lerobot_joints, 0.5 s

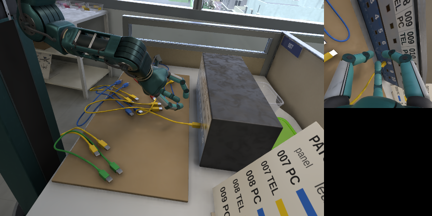R joints 17 -11 101 42 -85 10, 440 25 95, 77 17 -62, 51 -75 43, 24, tips 0 -21 152, 17 10 152, -18 10 153. Torso joints 762. Base. Camera 394 -535 442, -2 82 -57, 100 7 7
{"j1.pos": 17.0, "j2.pos": -11.4, "j3.pos": 100.8, "j4.pos": 41.6, "j5.pos": -85.4, "j6.pos": 10.3, "grip.pos": 16, "thumb_x.pos": 0.0, "thumb_y.pos": -20.5, "thumb_z.pos": 152.2, "index_x.pos": 17.4, "index_y.pos": 10.0, "index_z.pos": 152.4, "middle_x.pos": -17.6, "middle_y.pos": 10.1, "middle_z.pos": 152.6, "t1.pos": 762.3, "forward.pos": 0.0, "left.pos": 0.0, "turn_left.pos": 0.0}

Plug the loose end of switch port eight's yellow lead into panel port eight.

{"j1.pos": 2.0, "j2.pos": -2.4, "j3.pos": 92.8, "j4.pos": 37.6, "j5.pos": -99.1, "j6.pos": 2.3, "grip.pos": 16, "thumb_x.pos": 0.0, "thumb_y.pos": -20.1, "thumb_z.pos": 152.1, "index_x.pos": 17.6, "index_y.pos": 10.3, "index_z.pos": 152.5, "middle_x.pos": -17.9, "middle_y.pos": 10.0, "middle_z.pos": 152.6, "t1.pos": 762.3, "forward.pos": 0.0, "left.pos": 0.0, "turn_left.pos": 0.0}
